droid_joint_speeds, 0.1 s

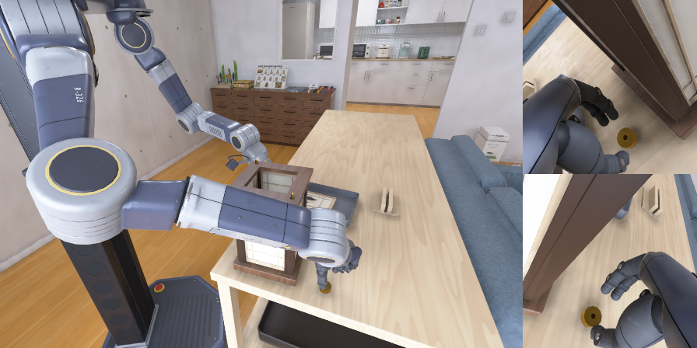R joints 59 58 -97 52 106 -47 -73, 535 -326 46, 0 0 -100, 64 77 0, 39, tips 15 20 124, 24 74 126, 6 74 126, -10 40 66, -21 39 60. L joints 11 26 -67 75 15 -50 15, 461 -71 45, 0 0 -100, -77 64 0, 39, tips 15 -20 124, 23 -74 125, 7 -74 125, -10 -40 66, -21 -39 60. Torso joints 707. Base. Camera 362 -698 512, 8 88 -47, 99 -11 -3

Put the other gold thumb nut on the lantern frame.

[0.00, 0.00, 0.00, 0.00, 0.00, 0.00, 0.00, 0.60, 0.000, 0.000, 0.000, 0.000, 0.000, 0.000, 0.000, 0.000, 0.000, 0.000, 0.000, 0.000, 0.000, 0.000, 0.000, 0.03, -0.03, -0.01, 0.04, -0.02, -0.02, -0.01, 0.60, 0.000, 0.000, 0.000, 0.000, 0.000, 0.000, 0.000, 0.000, 0.000, 0.000, 0.000, 0.000, 0.000, 0.000, 0.000, 0.000, 0.000, 0.000, 0.00]
